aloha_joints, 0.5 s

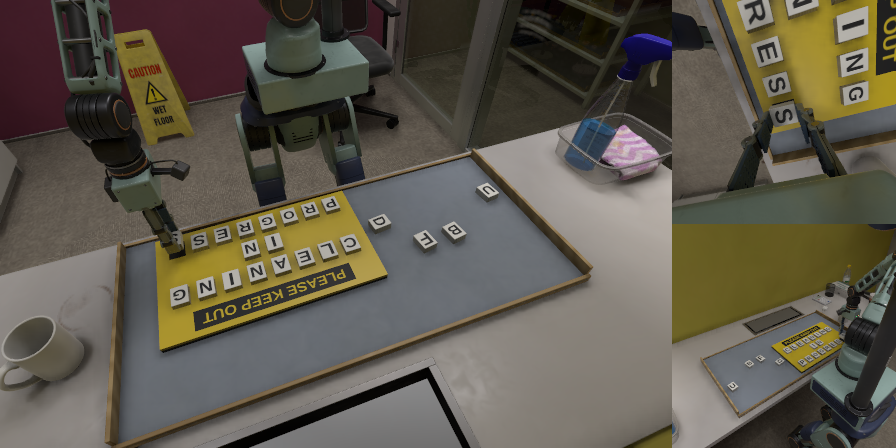R joints 82 49 38 109 -46 40 -106, 315 -368 824, 0 1 -100, 100 0 0, 41. Torso joints 367. Base. Camera 904 -190 1400, -64 20 -74, 33 94 -4
[1.427, 0.847, 0.656, 1.899, -0.800, 0.690, -1.850, 0.30, 0.367, 0.000, 0.000, 0.000]

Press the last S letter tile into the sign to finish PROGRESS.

[1.420, 0.872, 0.648, 1.894, -0.842, 0.675, -1.827, 0.22, 0.366, 0.000, 0.000, 0.000]
